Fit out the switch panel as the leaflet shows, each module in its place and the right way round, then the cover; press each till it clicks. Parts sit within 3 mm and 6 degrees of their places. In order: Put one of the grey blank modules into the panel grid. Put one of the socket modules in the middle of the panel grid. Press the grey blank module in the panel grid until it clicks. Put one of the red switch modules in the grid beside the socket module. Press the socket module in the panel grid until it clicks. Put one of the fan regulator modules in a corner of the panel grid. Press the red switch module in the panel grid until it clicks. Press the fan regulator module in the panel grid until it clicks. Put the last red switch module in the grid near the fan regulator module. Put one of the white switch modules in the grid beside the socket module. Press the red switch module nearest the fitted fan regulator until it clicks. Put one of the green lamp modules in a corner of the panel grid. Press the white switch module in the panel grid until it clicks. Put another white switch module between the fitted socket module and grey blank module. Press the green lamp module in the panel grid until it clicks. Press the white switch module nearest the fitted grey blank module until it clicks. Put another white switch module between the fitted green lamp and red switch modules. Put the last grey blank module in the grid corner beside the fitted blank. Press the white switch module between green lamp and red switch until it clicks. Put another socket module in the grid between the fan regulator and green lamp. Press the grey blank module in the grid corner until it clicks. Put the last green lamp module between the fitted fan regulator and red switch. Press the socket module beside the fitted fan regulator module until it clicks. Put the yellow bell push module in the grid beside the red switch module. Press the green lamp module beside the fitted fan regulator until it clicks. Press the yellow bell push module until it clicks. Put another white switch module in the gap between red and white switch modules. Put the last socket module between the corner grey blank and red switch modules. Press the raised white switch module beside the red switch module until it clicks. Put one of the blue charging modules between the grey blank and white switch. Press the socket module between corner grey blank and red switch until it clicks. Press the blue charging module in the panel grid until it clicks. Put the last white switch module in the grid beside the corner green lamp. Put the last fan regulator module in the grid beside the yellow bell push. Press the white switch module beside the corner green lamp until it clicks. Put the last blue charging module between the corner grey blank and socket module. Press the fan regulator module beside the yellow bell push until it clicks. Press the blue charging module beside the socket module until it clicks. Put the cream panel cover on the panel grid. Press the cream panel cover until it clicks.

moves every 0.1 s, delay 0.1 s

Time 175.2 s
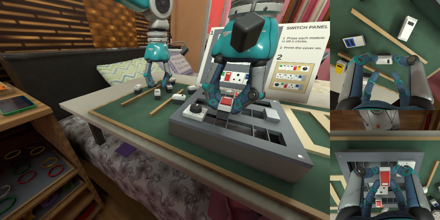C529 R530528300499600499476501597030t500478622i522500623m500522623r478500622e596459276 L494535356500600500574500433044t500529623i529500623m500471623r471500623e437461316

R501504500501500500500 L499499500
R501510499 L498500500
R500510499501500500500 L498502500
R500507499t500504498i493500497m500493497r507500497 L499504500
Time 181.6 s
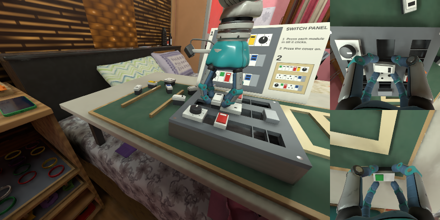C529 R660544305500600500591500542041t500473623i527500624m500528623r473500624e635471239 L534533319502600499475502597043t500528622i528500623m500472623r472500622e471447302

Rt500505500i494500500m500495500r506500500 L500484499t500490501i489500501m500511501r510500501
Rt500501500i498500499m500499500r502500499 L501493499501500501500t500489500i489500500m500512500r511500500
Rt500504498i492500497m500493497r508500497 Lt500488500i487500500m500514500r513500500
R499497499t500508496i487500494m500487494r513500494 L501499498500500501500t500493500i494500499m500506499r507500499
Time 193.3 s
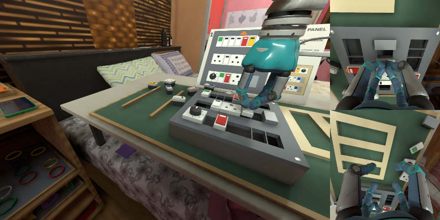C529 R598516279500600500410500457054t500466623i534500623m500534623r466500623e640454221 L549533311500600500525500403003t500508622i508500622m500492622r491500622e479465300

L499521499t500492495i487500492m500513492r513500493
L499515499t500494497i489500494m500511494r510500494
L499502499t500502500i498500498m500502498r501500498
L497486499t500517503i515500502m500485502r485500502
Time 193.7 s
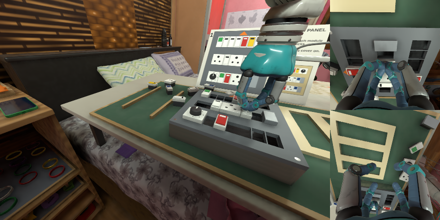C529 R598516279500600500410500457054t500466623i534500623m500534623r466500623e640454221 L550534311501600500525500403000t500507621i506500621m500494621r493500621e479466300

L490472500t500526502i526500502m500474502r475500502
L479464500t500523501i525500502m500475502r476500502
L461464501500498500500t500513500
L446467502500497500500
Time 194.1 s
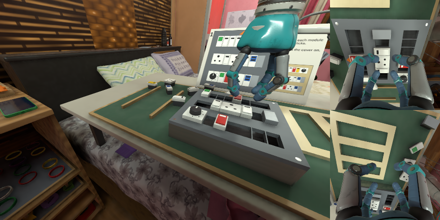C529 R597516279500600500410500457054t500466623i534500623m500534623r466500623e639454221 L542523311500600500525500403047t500531623i529500623m500471623r471500623e474459303

L438479502500497500500
L436492502499496500500
L436499502499495500500e439490510
L435500503500494501500e439490504
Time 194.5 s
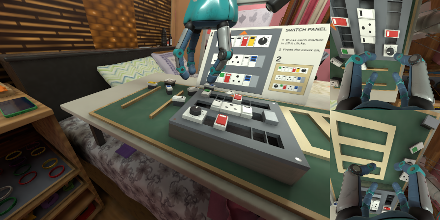C529 R598516279500600500410500457054t500466623i534500623m500534623r466500623e640454221 L515516312501600500531500405054t500534623i534500623m500466623r466500623e448450312

L436498502500494501500e439493499
L435499502499494501500e438495494
L436499502499494500500
L436499502499495500500
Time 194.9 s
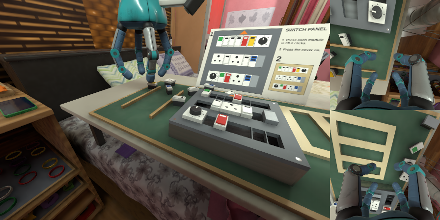C529 R598516279500600500410500457054t500466623i534500623m500534623r466500623e640454221 L487516314500600500539500408054t500534623i534500623m500466623r466500623e420446312

L435499502500496501500
L438498502500497501500
L450498501500498500500
L464499501e471499479
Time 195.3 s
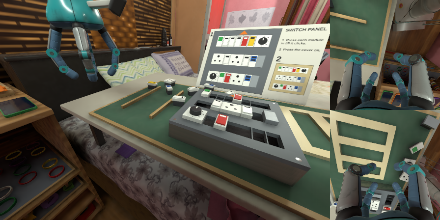C529 R598516279500600500410500457054t500466623i534500623m500534623r466500623e640454221 L459516315500600500545500411054t500534623i534500623m500466623r466500623e393447302

L480499501499499501500
L493498500
L499499500500500500500
hold
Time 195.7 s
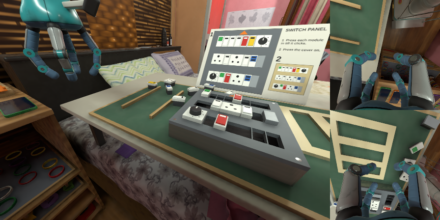C529 R598516279500600500410500457054t500466623i534500623m500534623r466500623e640454221 L452516315500600500546500411054t500534623i534500623m500466623r466500623e384446296

hold
B500500499
B501500492
B502500479
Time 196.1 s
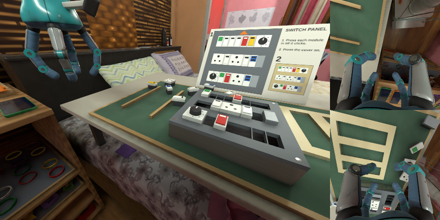C529 R597516279500600500410500457054t500466623i534500623m500534623r466500623e640454221 L452516316500600500545500411054t500534623i534500623m500466623r466500623e384446296

B503500463
R501499498 L501498499 B504499451
B504497441
R501500500 B505496434
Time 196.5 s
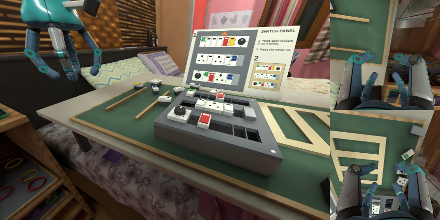C529 R598516279500600500410500457054t500466623i534500623m500534623r466500623e640454224 L452516316500600500545500411054t500534623i534500623m500466623r466500623e383447293

L501499500 B506494432
B506491435
R500499500 B506489441
B505487448
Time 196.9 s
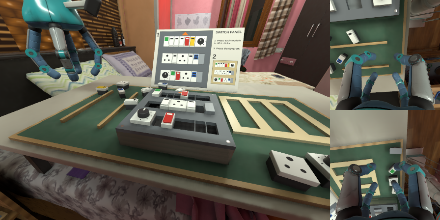C529 R598516279500600500410500457054t500466623i534500623m500534623r466500623e639454224 L452516316500600500545500411054t500534623i534500623m500466623r466500623e382447293

B504485459
L499499499 B503483467
B502482479
L499499499 B501481490
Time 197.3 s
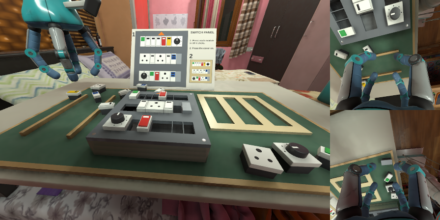C529 R598516279500600500410500457054t500466623i534500623m500534623r466500623e639454221 L452516316500600500545500411054t500534623i534500623m500466623r466500623e384446295

R499498499
hold
hold
hold
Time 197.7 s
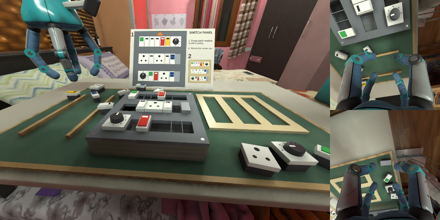C529 R598516279500600500410500457054t500466623i534500623m500534623r466500623e640454221 L452516316500600500545500411054t500534623i534500623m500466623r466500623e384447296

hold
hold
hold
hold
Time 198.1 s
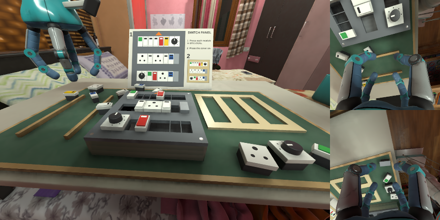C529 R598516279500600500410500457054t500466623i534500623m500534623r466500623e640454221 L452516315500600500545500411054t500534623i534500623m500466623r466500623e384447296

R498502500500499500500t500505500i496500500m500496500r504500500 L500502506500495500500t500496500i496500500m500504500r503500500 B500500500
R496508500500497500500t500504499i496500499m500496499r505500499 L501508513500488500500t500495500i495500500m500505500r504500500
R493523499500495500500t500507498i490500497m500490497r511500497 L502522523501479500500t500495500i495500500m500505500r504500500
R490537504500493500500t500502500i499500500m500498500r502500500 L502537534501471500500t500499500i498500500m500502500r502500500
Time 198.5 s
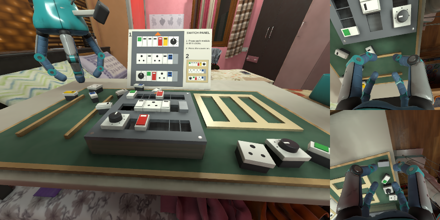C529 R597519279500600500411500454047t500470623i531500623m500531623r470500623e640455222 L453519320500600500556500417047t500530623i531500623m500470623r469500623e385448298

R491542506500493500500t500505499i494500499m500494499r506500499 L501542533500473500500t500495499i492500498m500508498r507500499
R493535502501494500500t500498501i503500502m500503502r498500502 L500535522500480500500t500498500i497500500m500503500r502500500
R495520498t500498501i502500501m500502501r498500501 L500520510501489500500t500494498i492500497m500508497r508500498
R498506498 L501506503501496500500t500502501i503500501m500497501r499500501
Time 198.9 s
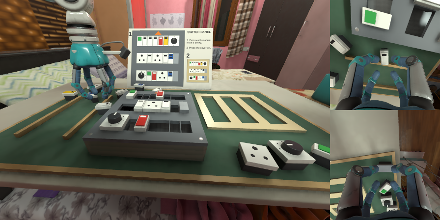C529 R593536280500600500416500446042t500472623i528500622m500528623r473500623e639463227 L453536332500600499582499443038t500526623i525500622m500475622r473500622e391456304

R500500499r498500500
R501499499
L501498499t500501500
hold
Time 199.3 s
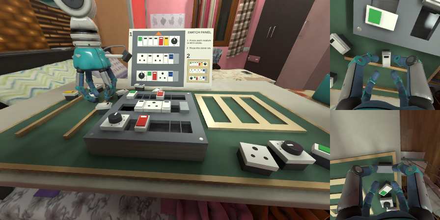C529 R593537280500600500416500446045t500471623i529500623m500529623r471500623e639464228 L453537332500600500583500444042t500528623i528500623m500472623r473500623e392457305

R500499498 L501499500
L501504499
L500509497e503501502
R500498499 L500512497
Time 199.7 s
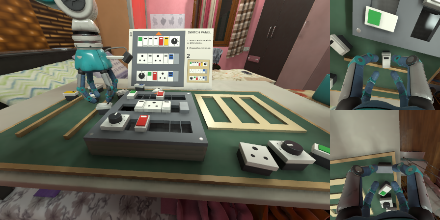C529 R593537280500600500416500446045t500471623i529500623m500529623r471500623e639464228 L454538332500600500583500444043t500528623i528500623m500472623r472500623e392458305

L500513498
L499511499
L499506499t500496500i496500500m500504500r505500500
L500503499t500495500i495500500m500505500
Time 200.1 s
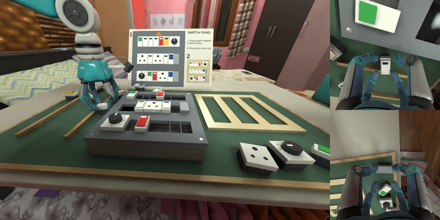C529 R593537280500600500416500446045t500471623i529500623m500529623r471500623e640464228 L454544332500600500583500444043t500528623i528500623m500472623r473500623e393460306

Lt500495500i495500500m500505500r506500500
Lt500495500i495500500m500505500r505500500
Lt500498499i496500498m500505498r505500498
Lt500494497i490500495m500511495r511500495
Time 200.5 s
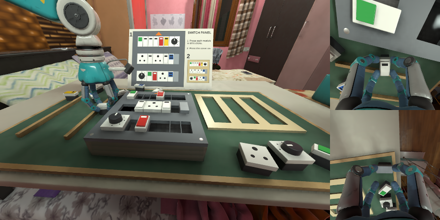C529 R593537280500600500416500446045t500471623i529500623m500529623r471500623e640464228 L454544332500600500583500444033t500523623i524500624m500476624r477500624e393460306

L500497500501499500500t500490495i484500492m500516492r516500492
L503485500501496500500m500515493
L507471500500491500500i486500494
L517461501500478500500i487500495m500514494
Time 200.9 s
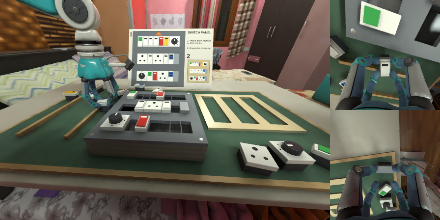C529 R593537280500600500416500446045t500471623i529500623m500529623r471500623e640464228 L455540332500600500585500448030t500522622i522500622m500478622r479500622e393459306

L528459503501465500500
L538473505501457500500e531487511
L544489506501454500500e542493515
L545497507501452500500e543497514
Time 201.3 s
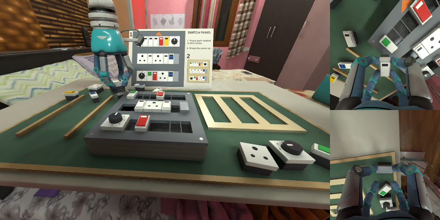C529 R593537280500600500416500446045t500471623i529500623m500529623r471500623e640464228 L468527334500600500600500499030t500521622i522500622m500478622r479500622e401452308

L541499506501454500500
L532501503501462500500
L521503502501472500500
L510503501501484499500
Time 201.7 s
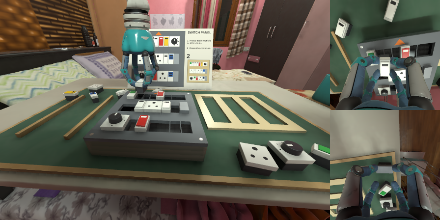C529 R593537280500600500416500446045t500471623i529500623m500529623r471500623e639464228 L485528336499600500581500558030t500521622i522500622m500478622r479500622e419452313

L503501500
L500500499500499500500
L500499499
hold
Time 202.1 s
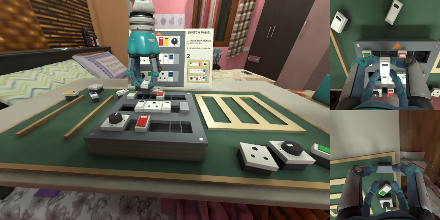C529 R593537280500600500416500446045t500471623i529500623m500529623r471500623e640464228 L487529337500600500575500566030t500521622i522500622m500478622r479500622e422453314

hold
R500504499500501499500 L499504501500500498500
R500510499 L498509502499500497500
R500514499499501500500 L498509502
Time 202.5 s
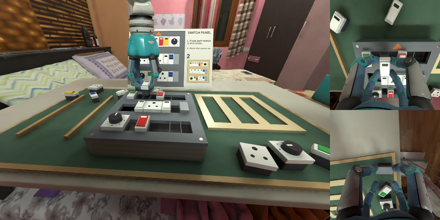C529 R593538280500600500416500446045t500471623i529500623m500529623r471500623e639464228 L486531337502600500575499566030t500521622i522500622m500478622r479500622e421454314

R500514500 L499506500t500493497i490500496m500510496r511500495
R500511499 L500504499t500498499i497500499m500504499r504500499
R500507499t500505500i496500500m500496500r504500500 L500503499t500501500i501500500m500499500r499500500
R500503499t500506500m500495500r505500500 L500502499t500502500i502500500m500498500r498500500
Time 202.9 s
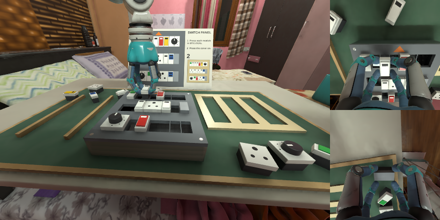C529 R593544280500600499415500447045t500471623i529500623m500529623r471500623e639468230 L486534337502600499576499566031t500522622i522500622m500477623r478500623e421456314

R500501499t500506500i496500500m500495500r505500500 Lt500503500i503500500m500497500r497500500
Rt500506500i496500500m500495500r505500500 Lt500504500i504500500m500496500r496500500
Ri496500500m500495500r505500500 L500497499t500507500i507500500m500494500r492500500
Rt500501499i496500500r501500500 L500489499r494500500
